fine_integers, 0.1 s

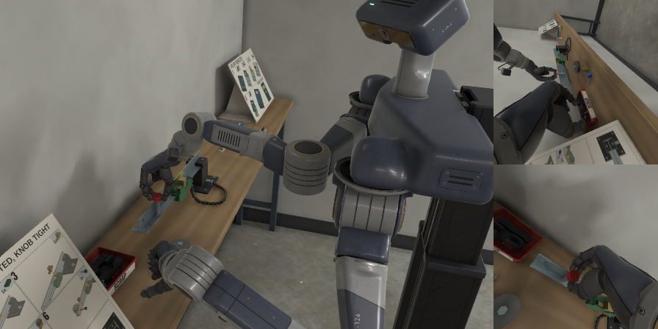R 592 -40 137, 0 0 -100, 100 1 0, 18, tips 14 30 124, 24 64 125, 6 62 125, -10 42 56, -22 41 51. L 467 247 113, 71 1 -71, -4 100 -2, 20, tips 15 -22 124, 15 -71 125, 7 -44 74, -10 -40 66, -21 -39 59. Base. Camera 133 861 721, 21 -87 -44, -96 -26 5
59160,-4044,13652,-22116,-22258,44,1847,1417,2965,12409,2419,6385,12494,561,6239,12480,-1028,4174,5641,-2173,4133,5149,46746,24742,11300,-542,23538,-112,2042,1511,-2218,12419,1496,-7138,12495,655,-4382,7394,-1005,-4033,6599,-2105,-3931,5942,0,0,0

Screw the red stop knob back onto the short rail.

59304,-3932,13603,-25778,-18006,134,347,1865,4846,11812,2266,5558,12253,554,5492,12201,-1037,4284,5582,-2118,4096,5174,46766,24759,11298,-546,23534,-113,2037,1525,-2311,12423,1480,-7179,12539,651,-4389,7412,-1008,-4032,6611,-2075,-3928,5937,4,1,0
